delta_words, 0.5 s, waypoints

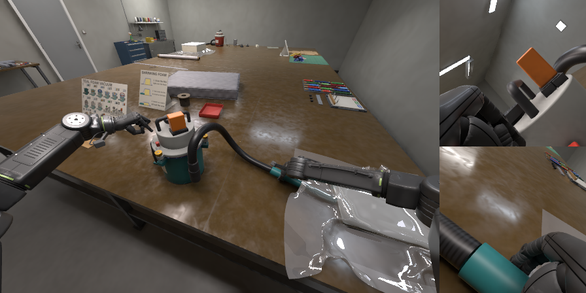R 292 556 441, -14 98 10, 55 0 84, 31, tips 14 17 105, 20 62 105, 4 60 105, -8 36 47, -18 35 43. L -272 322 478, 54 77 35, -64 64 -43, 0, tips 17 -37 68, 14 -40 104, 5 -37 63, -8 -33 55, -18 -32 50. Base. Head 0 40. Camera 574, 0 65 76, 100 0 0

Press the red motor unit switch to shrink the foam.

R right 0 open 6t500496500i500503500m500502500r500500500l500500500 L left 10 up 35 near 25 ccw 1t500500500i499499501m500500500r500500500l500500500 B500500500
